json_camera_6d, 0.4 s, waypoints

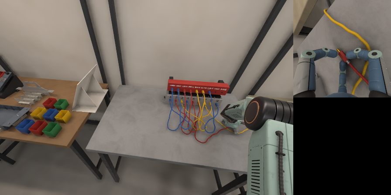R 609 193 835, 58 43 69, -73 66 20, 24, tips 0 -22 133, 16 10 131, -15 11 131. Base. Camera 1565, 0 -75 -66
{"arm": {"position": [0.609, 0.193, 0.835], "rotation": [0.370, 0.616, -0.695, -0.725, 0.659, 0.198], "gripper": 0.024, "thumb": [0.000, -0.022, 0.133], "index": [0.016, 0.010, 0.131], "middle": [-0.015, 0.011, 0.131]}, "base": [0.000, 0.000, 0.000]}

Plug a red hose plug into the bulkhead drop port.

{"arm": {"position": [0.609, 0.194, 0.835], "rotation": [0.370, 0.616, -0.695, -0.725, 0.660, 0.198], "gripper": 0.028, "thumb": [0.000, -0.022, 0.133], "index": [0.019, 0.011, 0.133], "middle": [-0.019, 0.012, 0.132]}, "base": [0.000, 0.000, 0.000]}
